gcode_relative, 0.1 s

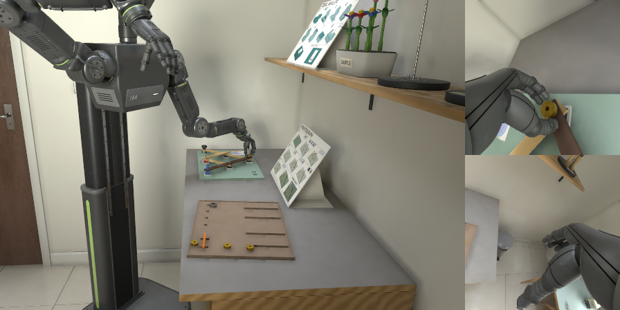R 453 -306 582, 0 0 -100, 100 0 0, 81, tips 13 -10 103, 18 89 104, 3 90 105, -11 90 102, -24 88 86. L 216 690 63, 1 -1 -100, -22 -97 1, 31, tips 13 -17 104, 20 -61 105, 5 -61 105, -8 -34 53, -18 -32 48. Base. Camera 1067 -1019 657, -46 83 -30, 87 50 3

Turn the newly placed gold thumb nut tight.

T2 G91 G1 X-0.1 Y0.3 Z-0.2 A0.3 B0.4 C11.2 S31.7
T2 M100 (ring) 0.0 -0.4 0.9
T2 M100 (little) 0.5 0.9 1.0
